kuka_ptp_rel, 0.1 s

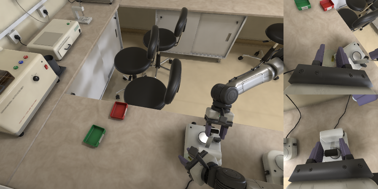R joints 16 -2 -39 73 45 -63 118, 419 114 997, -1 68 -73, 100 1 0, 47. L joints 6 12 -1 83 51 -54 125, 531 235 1011, 57 -50 -65, -65 -76 1, 35. Torso joints 667. Base. Camera 643 411 1636, 15 -56 -82, -98 -21 -4

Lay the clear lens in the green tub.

R: PTP_REL {A1 0.02, A2 -0.06, A3 -0.01, A4 -0.06, A5 -0.01, A6 0.03, A7 0.00}
R: GRIP(50.7)
L: GRIP(32.3)
